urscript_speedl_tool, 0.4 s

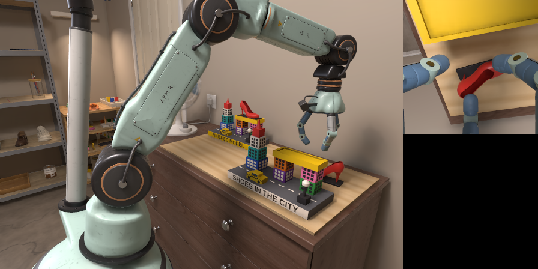R 341 234 648, -2 100 0, 5 0 100, 51, tips 0 -34 146, 29 17 146, -29 17 146. Base. Camera 1275, 0 30 95, 100 1 0

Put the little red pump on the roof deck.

speedl(in_tool([-0.144, 0.041, 0.083, 0.00, -0.01, -1.36]), a=5)
rq_move(175)
set_thumb([0.000, 0.007, -0.001])
set_index([-0.007, -0.004, -0.003])
set_middle([0.008, -0.005, -0.002])
set_base([0.000, 0.000, 0.000])
